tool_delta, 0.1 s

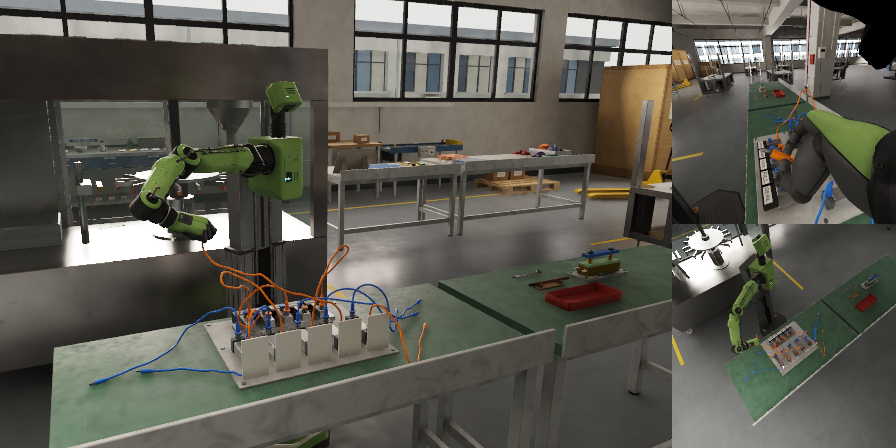R -402 455 1609, 17 79 59, 99 -13 -11, 0, tips 17 37 105, 19 56 107, 7 45 63, -10 43 56. Base. Camera 1629, 0 24 97, 100 -1 0

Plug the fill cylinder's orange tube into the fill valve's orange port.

R502508510500495484500t504525482i506474480m500500500r500500500 B500500500
